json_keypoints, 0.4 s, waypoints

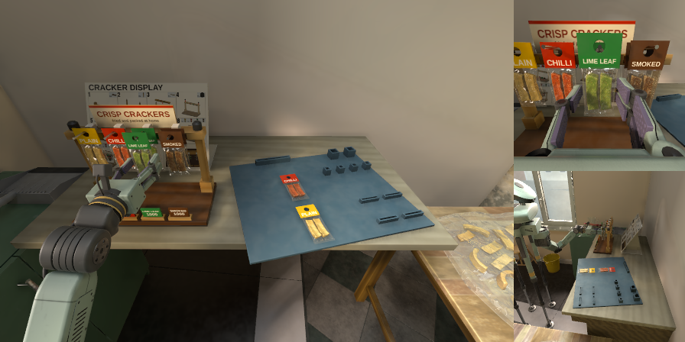R 768 85 179, 94 -34 0, -34 -94 0, 57. Base. Head -20 36. Camera 238 -30 491, 76 -28 -59, -34 -94 0
{"arm": {"points": [655.5, 125.6, 180.0, 781.4, 120.7, 179.6, 755.3, 48.7, 179.4]}, "base": [0.0, 0.0, 0.000], "head": [-0.349, 0.628]}

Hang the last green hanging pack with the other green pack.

{"arm": {"points": [671.9, 118.9, 175.4, 797.6, 113.8, 175.1, 772.0, 42.6, 175.0]}, "base": [0.3, 0.1, 0.000], "head": [-0.352, 0.628]}
